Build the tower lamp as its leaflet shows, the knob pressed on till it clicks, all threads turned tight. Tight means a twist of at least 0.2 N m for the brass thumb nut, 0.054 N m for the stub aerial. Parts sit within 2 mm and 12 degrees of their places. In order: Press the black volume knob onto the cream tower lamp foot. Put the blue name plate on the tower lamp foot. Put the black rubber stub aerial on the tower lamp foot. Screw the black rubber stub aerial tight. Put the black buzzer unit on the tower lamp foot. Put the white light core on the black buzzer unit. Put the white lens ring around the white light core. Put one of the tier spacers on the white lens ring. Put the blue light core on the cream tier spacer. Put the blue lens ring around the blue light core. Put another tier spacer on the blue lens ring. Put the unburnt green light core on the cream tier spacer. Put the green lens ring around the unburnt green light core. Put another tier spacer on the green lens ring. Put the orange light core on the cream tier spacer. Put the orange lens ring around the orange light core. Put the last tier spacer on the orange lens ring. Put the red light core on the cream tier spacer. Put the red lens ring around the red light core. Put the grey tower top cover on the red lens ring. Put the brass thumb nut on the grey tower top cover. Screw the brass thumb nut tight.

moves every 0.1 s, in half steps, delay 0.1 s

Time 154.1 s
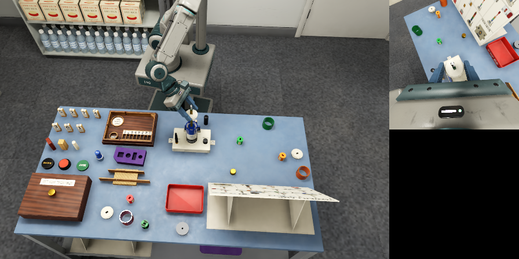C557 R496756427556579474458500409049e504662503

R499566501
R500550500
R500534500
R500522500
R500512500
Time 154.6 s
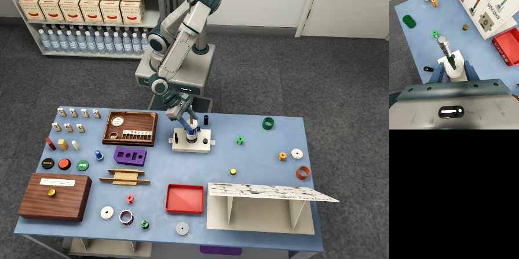C557 R496770427556579474458500409049e507668494

hold
hold
R500502500500500500513
hold
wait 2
R500502500
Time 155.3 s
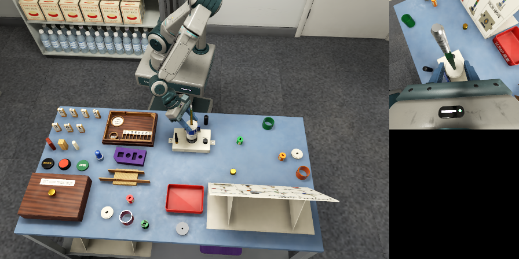C557 R496771427556578474458500409062e508669493

hold
R500498500
R497486500
R493470502
R477450511
R463440520500500500487
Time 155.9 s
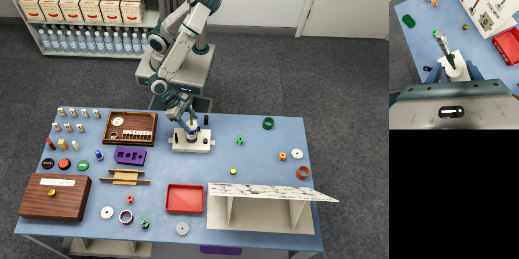C557 R495768428556579474458500409062e505665497

R464446532
R477464544500496500500
R503482559501492501500
R531492571501490501500e490478571
R566496564500488500500e511490574
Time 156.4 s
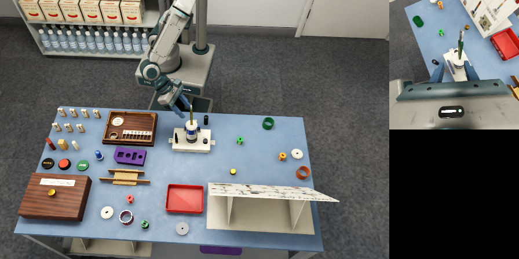C557 R490758439557579476461500408049e498657512

R592498547500486500500e528502568
R606500525500486500500e537510552
R611502508500488500500e540516536
R610512494500488500500e545522513
R608524484500488500500e552532493
